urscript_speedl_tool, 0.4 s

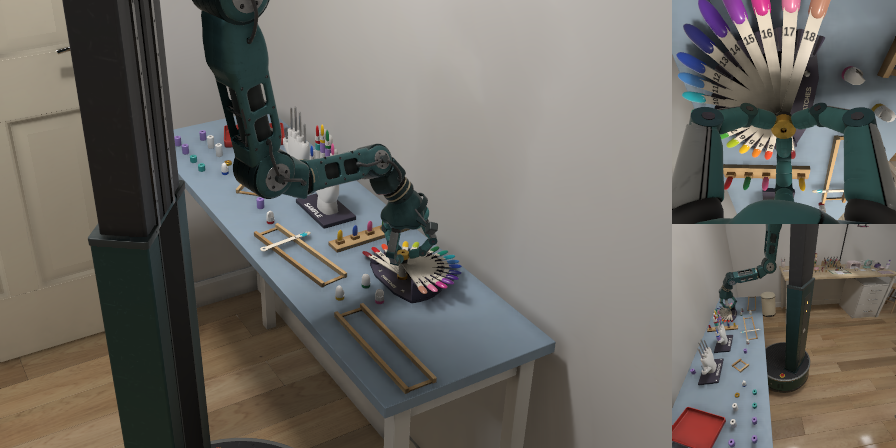R 135 1036 1625, 0 100 1, -100 0 -4, 20, tips 0 -19 136, 16 9 136, -16 9 136. Base. Camera 1870, 0 50 86, 100 1 0

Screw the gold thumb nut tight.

speedl(in_tool([-0.002, -0.002, 0.001, 0.01, 0.01, 2.12]), a=5)
rq_move(246)
set_thumb([0.000, 0.007, -0.006])
set_index([-0.008, -0.004, -0.006])
set_middle([0.009, -0.006, -0.008])
set_base([0.000, 0.000, 0.000])
